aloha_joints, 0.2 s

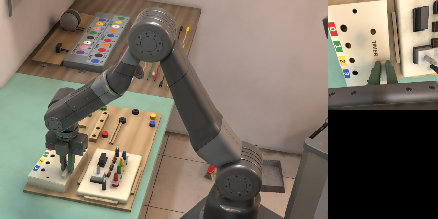R joints -31 43 90 0 48 -85, 514 192 60, 0 0 -100, -90 -44 0, 11. Torso joints 452. Base. Camera -423 990 1107, 50 -66 -56, -76 -64 8
[-0.532, 0.744, 1.563, -0.004, 0.836, -1.487, 0.10, 0.452, 0.000, 0.000, 0.000]

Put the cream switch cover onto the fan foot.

[-0.532, 0.722, 1.558, -0.004, 0.863, -1.488, 0.00, 0.452, 0.000, 0.000, 0.000]
